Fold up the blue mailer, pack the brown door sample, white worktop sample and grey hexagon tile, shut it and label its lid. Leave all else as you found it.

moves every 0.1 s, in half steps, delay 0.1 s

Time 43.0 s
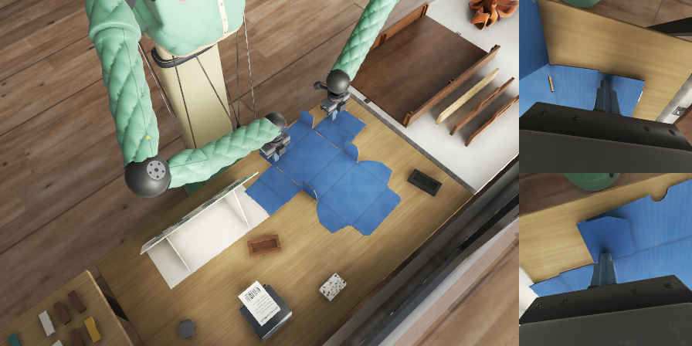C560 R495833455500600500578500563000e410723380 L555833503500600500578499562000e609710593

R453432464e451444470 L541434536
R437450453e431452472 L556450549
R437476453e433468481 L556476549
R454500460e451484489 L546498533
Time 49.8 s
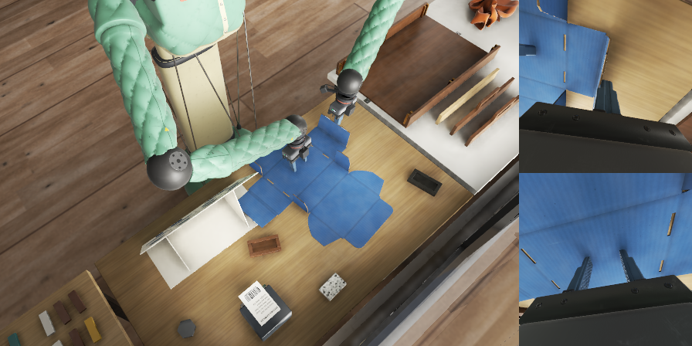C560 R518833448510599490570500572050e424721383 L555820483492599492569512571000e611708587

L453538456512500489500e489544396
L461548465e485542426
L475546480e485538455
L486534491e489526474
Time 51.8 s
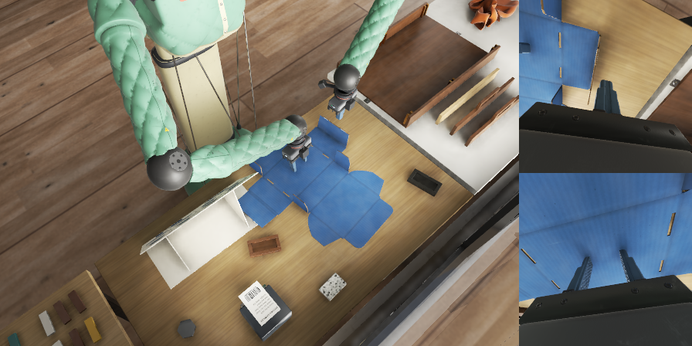C560 R518833448510599490570500572050e424721383 L558811486500600500570500572000e612703586

hold
hold
L497496503
hold
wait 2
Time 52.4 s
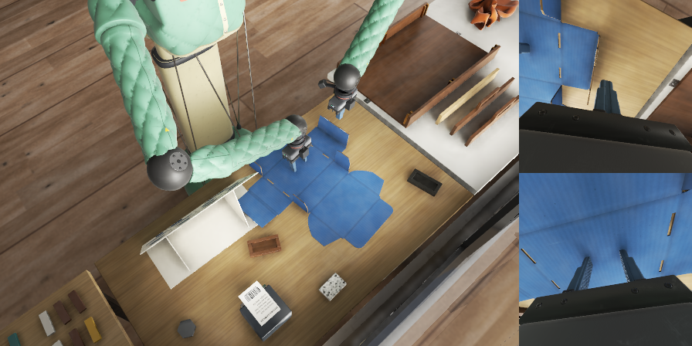C560 R518833448510599490570500572050e424721383 L558811486500600501570500572000e612703587

R503506505501502498500 L511496505500504500500
R509506511501504498500 L524496512500508500500
R520508523500506500500e530514518 L529496515498510499500
R530508532500506500500e541518523 L531496516498510499500
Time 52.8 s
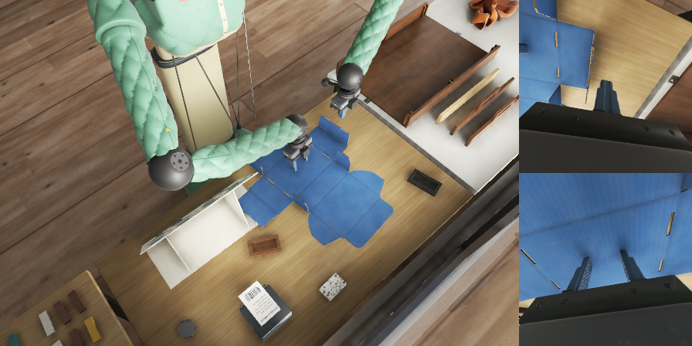C560 R519833449510599490571500571049e425721384 L561810487500600500572500569000e612702589

R537508541501508498500e545524529 L531496514500510500500
R541508544501510498500e546528533 L529496513500510500500
R544508547500510500500e551528537 L529496513500510500500
R541508542500510500500e547528538 L529496515500510500500
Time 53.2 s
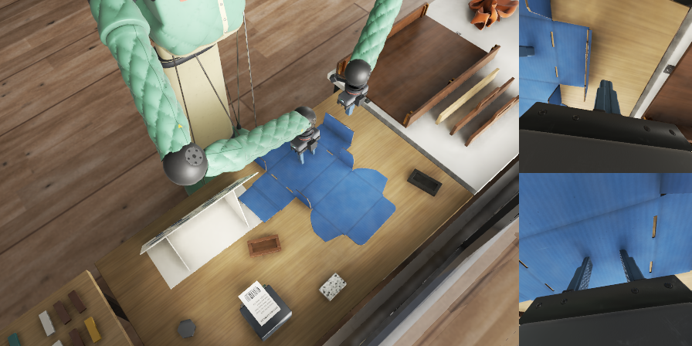C560 R527833457509599489575500566049e434724389 L568810490500600500577500563000e612699594

R534508538501510498500e540524533 L529496515500510500500
R528508532501508498500 L527494513501510498500
R515508519 L515496507
L504496501500502500500
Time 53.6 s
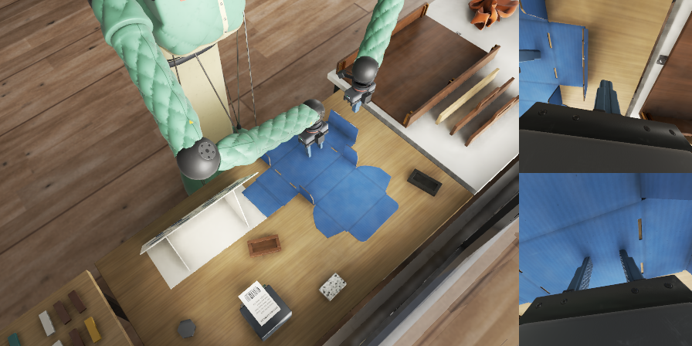C560 R534833463509599489579500562050e441727394 L574810493500600500582500558000e611696598

R499508504
hold
R499504502 L492496500500498500500
R497496501 L464498489500492500500
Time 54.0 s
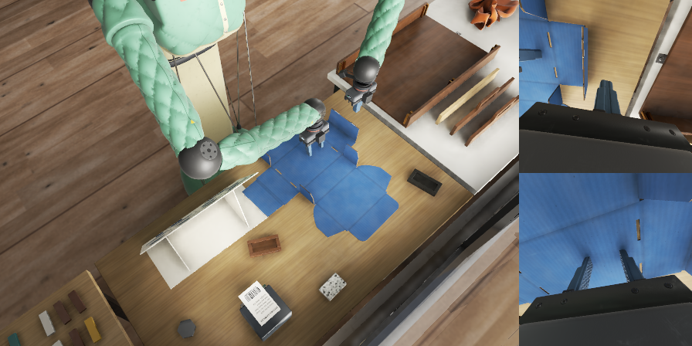C560 R534833464509599489579500562050e442728395 L574810493500600500582500558000e611696599

R494484500502500501490 L430500476500486500500e505524449
R479472487505498504500 L415508471501484498500e506532435
R461468471507494504486 L421522471501484498500e502538434
R451470464508494507500 L445548481
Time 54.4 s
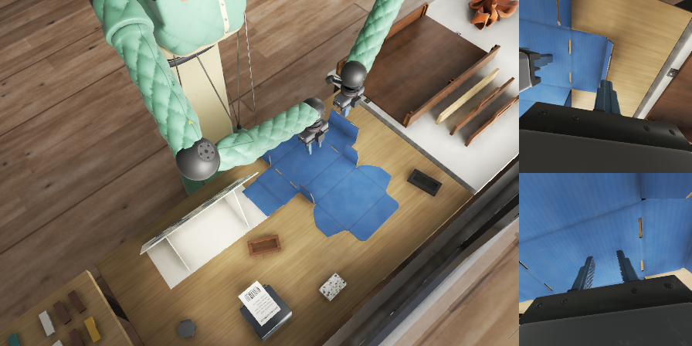C560 R532830462507599491578500563031e440726393 L561812488500600500576500565000e612700591

R448472465510494507492 L473572492500496500500
R449476467508496507500e459476470 L492586500
R449478467506496506494e460474473 L501584504
R447484469505498506500e457480476 L506550508
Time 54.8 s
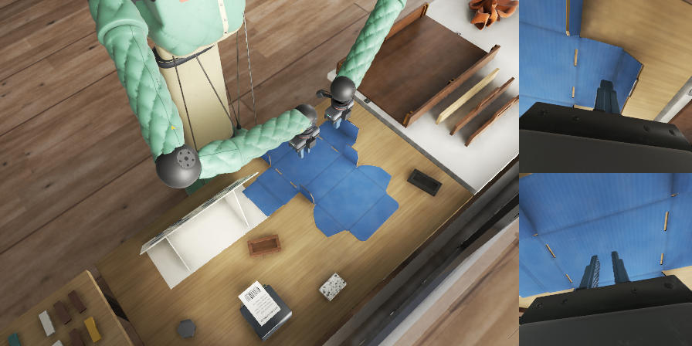C560 R522825454503600497575499566016e430720385 L556827486500600500574500568000e610710583

R443490468503500505497e452488479 L511516512
R441496469501504503500e450492480 L514498515498502499500
R439498468501506503496e451494483 L521496519500504500500
R439502468499506502500e451492483 L533496529500506500500
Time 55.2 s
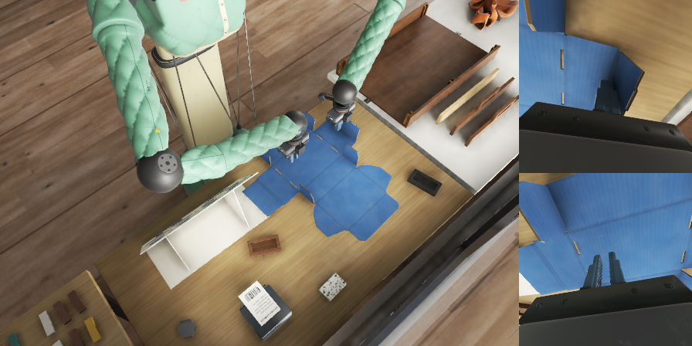C560 R510824448500600500576500565009e419717380 L559832489500600500574500567000e610711584

R441502469499504502500 L543496537500508500500
R442502469499504502500 L550498543500508500500
R442502469499506502497 L551498545500508500500e501474536
R441502469497506501500 L551498545501508498500
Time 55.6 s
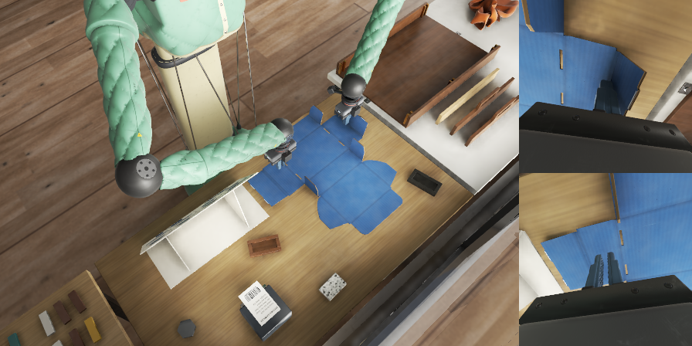C560 R498824441499600499578501562003e407715376 L569832496500600500578500563000e610707592

R441502469497506501495e451490489 L544498539501508498500
R441502469499506502500e450490491 L533498529500508500500
R446500471500506500500e454490492 L523496520
R464502482 L513496512
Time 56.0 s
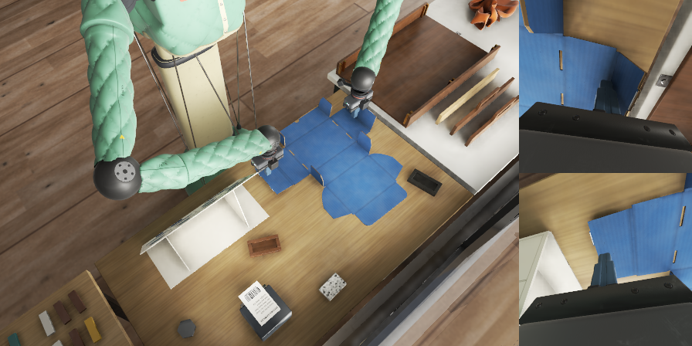C560 R486825434498600498581503558000e395713374 L578832504500600500581500558000e610702600

L501496504501502498510
R497498501 L471492480497502497500
L440486458495500496530
L424482443492500493500e504530440
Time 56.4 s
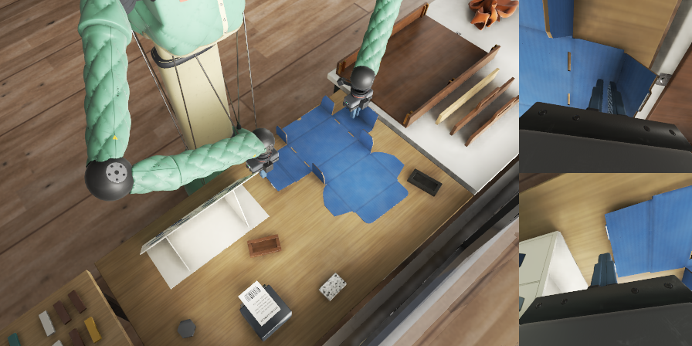C560 R483825433498600498582503558000e390712373 L575831502501600498582500558020e610702601

L424482441488500492520e502530440
L421484438486500491500e501534437
L429486444488500492500
L454490465
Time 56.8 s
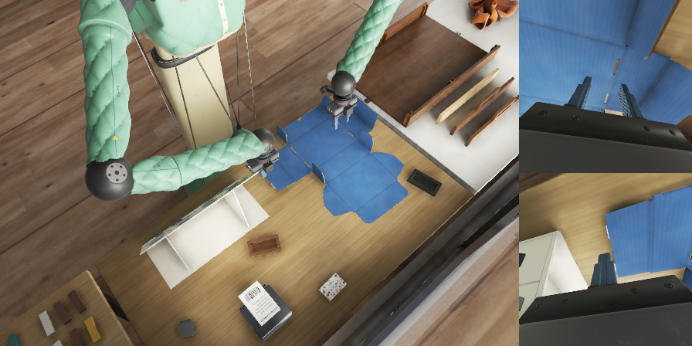C560 R483825433498600498582503558000e390712373 L560828489507599490582500558050e610708590

L483494488
hold
hold
hold
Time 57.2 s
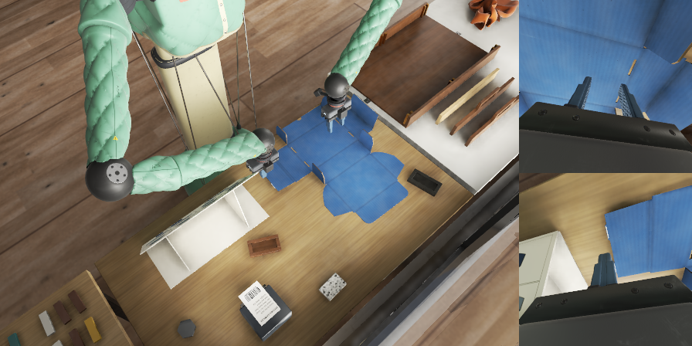C560 R483825433498600498582503558000e391712373 L556827486508599489582500558050e610711586

hold
R496498501
hold
hold
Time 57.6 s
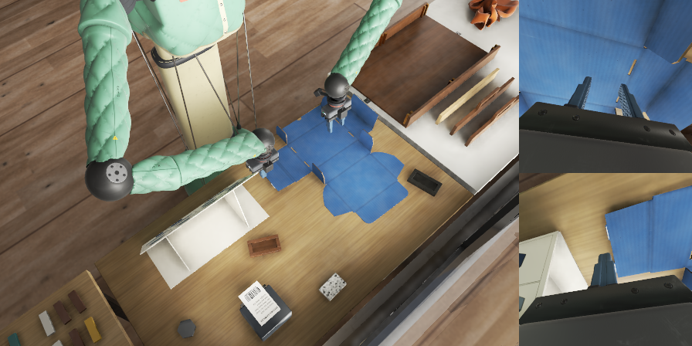C560 R483825433498600498582503558000e390712373 L556827486508599489582500558050e610711586

R497496501
hold
hold
R498510493499500502500 L488514484501498498500
R500520487499498502500 L481528467
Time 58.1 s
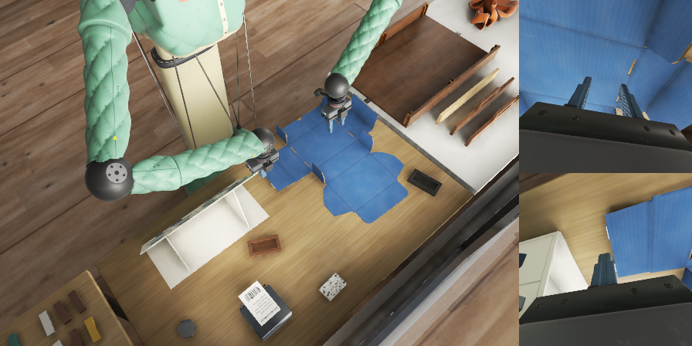C560 R483825433498600498582503558000e390712373 L556827486508599489582500558050e610711586

R501528490 L480528471
R501528496 L488518486
R499528502 L492510498
R499522504 L496504501
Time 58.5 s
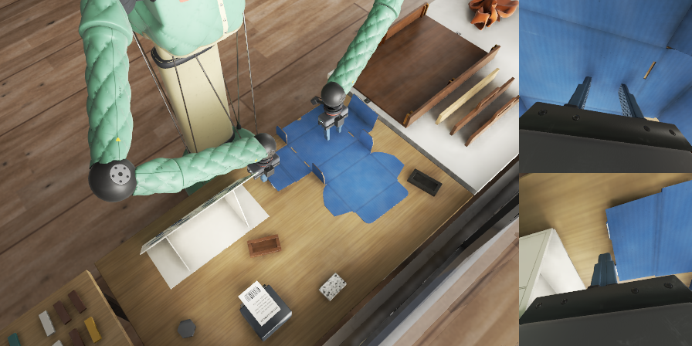C560 R484831431497600498581504558000e392715374 L553833481508599489581499558050e609716579

R500514506 L497504503
R505508506 L497506501
R507502504 L497508501
R507500504
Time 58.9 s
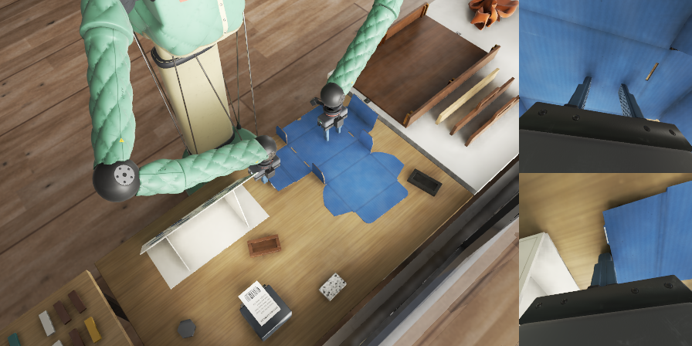C560 R484834432497600498581504558000e393717375 L553833481509599489581500558050e609717579

R505494504e516496501
R505486504500500500500
R506472506497500501500
R510460509
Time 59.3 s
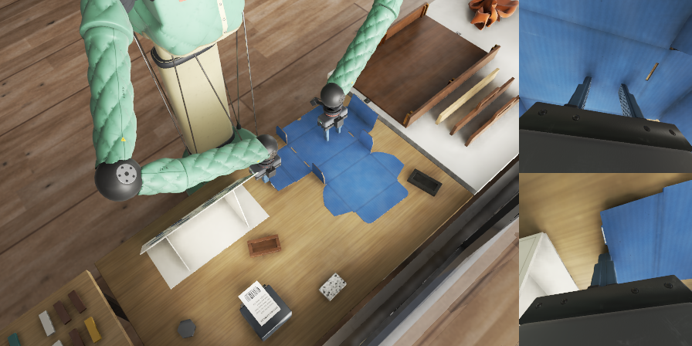C560 R485834432496600498581504558000e395716375 L553833481508599489581500558050e608717578

R515456513
R520456517
R527460521504500495500e518486497
R530466524507500490500
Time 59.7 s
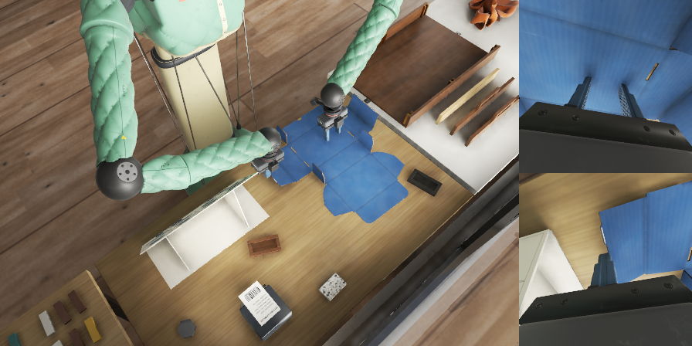C560 R488826434495600496581506558000e397713374 L553833481508599489581500558050e608717578

R535474528508500488500
R539480531507500490500
R542492532507500490500
R546498535507500490500e531516510
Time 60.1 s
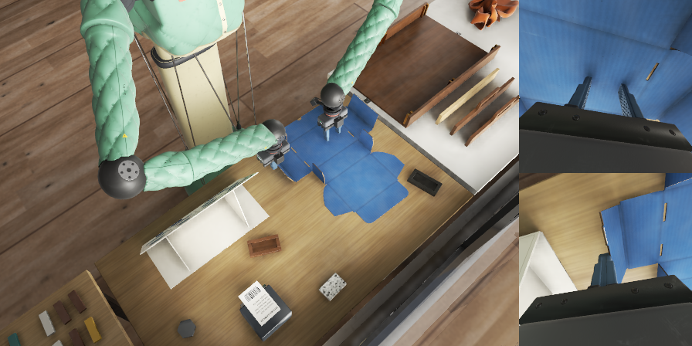C560 R495820439501600501581498558000e399713374 L553833481508599489581500558049e608717578

R549510538500500500500e565520518
R551520539493500510500e596522528
R547538538493500510500e589528532
R540550532
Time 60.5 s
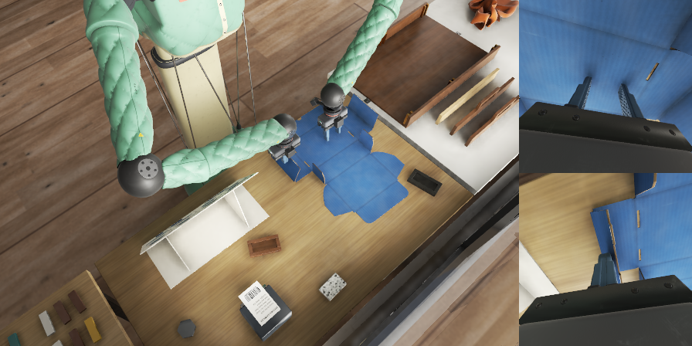C560 R505822446501600501581498558000e412716378 L553833481508599489581500558049e609717579

R523546520
R510536509
R501522503
R497514501
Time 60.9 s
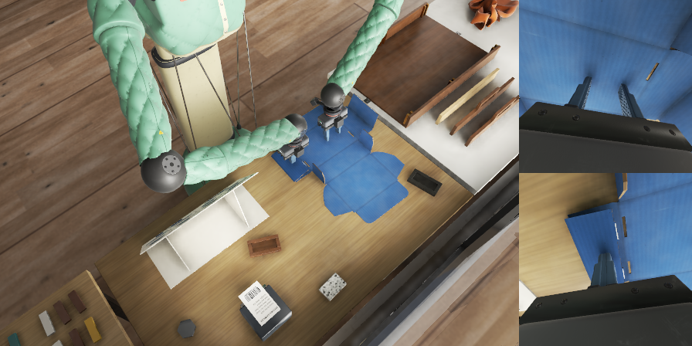C560 R511831451499600500581501558000e420723383 L553833481508599489581500558049e609717578

hold
R494494498
R486464491
R470436482e474460475
